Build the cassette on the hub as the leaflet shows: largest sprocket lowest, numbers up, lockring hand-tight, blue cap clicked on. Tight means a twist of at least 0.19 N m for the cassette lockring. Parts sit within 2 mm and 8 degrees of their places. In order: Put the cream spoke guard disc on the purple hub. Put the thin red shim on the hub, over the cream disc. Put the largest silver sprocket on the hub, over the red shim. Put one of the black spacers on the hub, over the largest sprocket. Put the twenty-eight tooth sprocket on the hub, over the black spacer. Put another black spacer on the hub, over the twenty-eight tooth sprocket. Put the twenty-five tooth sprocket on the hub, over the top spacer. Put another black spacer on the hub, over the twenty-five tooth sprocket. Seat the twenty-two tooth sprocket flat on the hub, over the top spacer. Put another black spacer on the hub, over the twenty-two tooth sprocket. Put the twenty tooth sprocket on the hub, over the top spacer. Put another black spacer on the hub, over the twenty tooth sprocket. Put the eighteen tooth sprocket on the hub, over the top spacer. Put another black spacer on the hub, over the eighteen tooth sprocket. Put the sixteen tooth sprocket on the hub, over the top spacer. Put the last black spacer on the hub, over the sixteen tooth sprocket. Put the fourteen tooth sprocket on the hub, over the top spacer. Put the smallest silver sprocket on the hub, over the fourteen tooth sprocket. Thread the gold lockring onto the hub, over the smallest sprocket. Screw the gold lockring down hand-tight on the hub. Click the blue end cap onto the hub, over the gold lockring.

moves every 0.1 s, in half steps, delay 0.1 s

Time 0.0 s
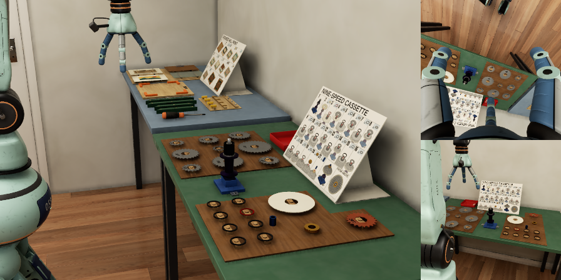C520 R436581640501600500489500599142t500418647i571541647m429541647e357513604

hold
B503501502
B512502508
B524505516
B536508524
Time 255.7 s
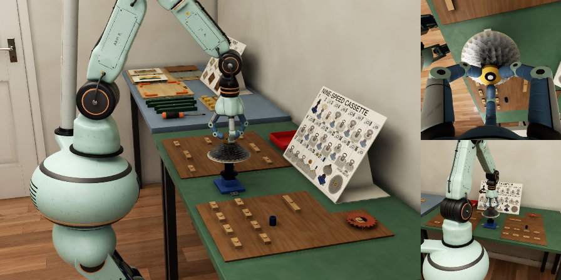C520 R516645642500600501581501441033t500474633i522511632m479512632e454522642

R498502499499614502500
R498500499499612502500
R498500499499612502500
R498502499499612502500
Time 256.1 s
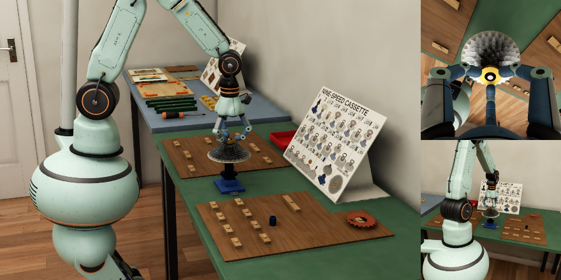C520 R516645642500600501510501401033t500474633i521511632m479512632e454522642

R500500500499612502500
R500500500499610502500
R500500500499612502500
R500500500499608502500t500507496i490497495m507494495
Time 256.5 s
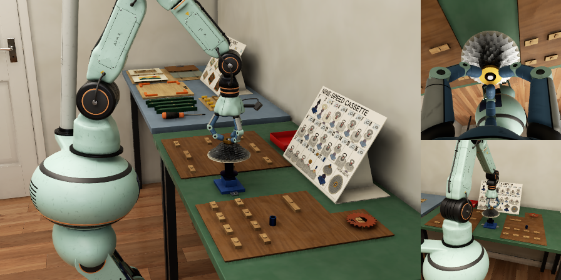C520 R516645642500600501433500426033t500474632i521511632m479512632e454522642

R500500500499604502500
R500500500499564502500
R500500500500522500500
Rt500506497i492497497m506495496
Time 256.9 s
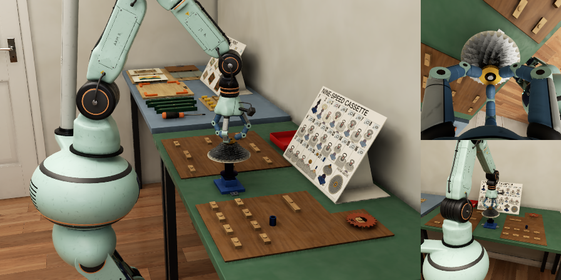C520 R516645642499600500403500477033t500474632i521512632m478512632e454522642

Rt500504498i494497498m505495497
Rt500503498i495498498m504496498
Rt500501499i498499499m501499499
Rt500499500i501501500m499501500
Rt500497500i503502500m497502500
Rt500496500i504502500
Rt500497500i504502500
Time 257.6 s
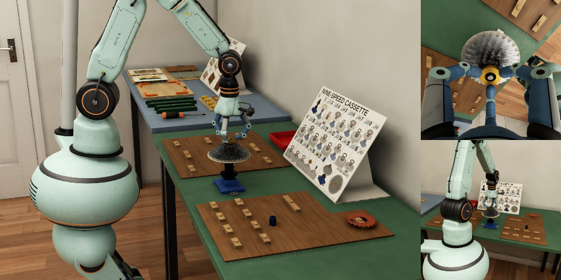C520 R516645642500600501403500477037t500473632i522513632m477513632e454522642

hold
Rm499501500
R500500500500492500500
R500500500500454500500
